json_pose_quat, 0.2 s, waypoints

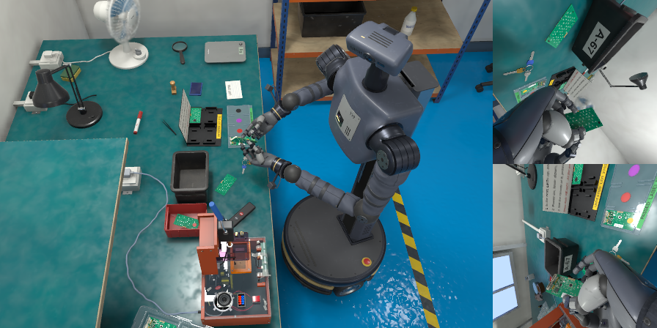R 401 -230 204, 81 58 4, 37 -47 -80, 29, tips 15 16 124, 15 78 126, 6 44 74, -10 40 66, -21 39 59. L 420 -193 190, 42 -69 59, -40 45 80, 19, tips 15 -24 124, 15 -70 125, 7 -45 62, -10 -43 56, -22 -42 51. Base. Camera 760 838 1542, -19 -56 -81, -95 32 0
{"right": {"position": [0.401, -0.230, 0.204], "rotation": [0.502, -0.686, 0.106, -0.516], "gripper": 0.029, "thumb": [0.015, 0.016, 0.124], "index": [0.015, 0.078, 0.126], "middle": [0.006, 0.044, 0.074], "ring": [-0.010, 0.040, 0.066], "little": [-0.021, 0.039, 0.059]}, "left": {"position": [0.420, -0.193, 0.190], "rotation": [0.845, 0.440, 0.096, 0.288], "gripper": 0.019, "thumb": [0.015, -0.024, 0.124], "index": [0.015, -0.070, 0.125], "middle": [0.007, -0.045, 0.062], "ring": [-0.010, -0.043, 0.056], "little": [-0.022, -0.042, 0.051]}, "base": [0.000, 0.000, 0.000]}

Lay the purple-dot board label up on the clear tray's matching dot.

{"right": {"position": [0.408, -0.217, 0.199], "rotation": [0.502, -0.692, 0.124, -0.503], "little": [-0.021, 0.040, 0.059]}, "left": {"position": [0.421, -0.192, 0.190], "gripper": 0.004, "thumb": [0.016, -0.034, 0.122], "index": [0.016, -0.061, 0.123], "middle": [0.007, -0.044, 0.063], "ring": [-0.010, -0.044, 0.055], "little": [-0.021, -0.041, 0.052]}}
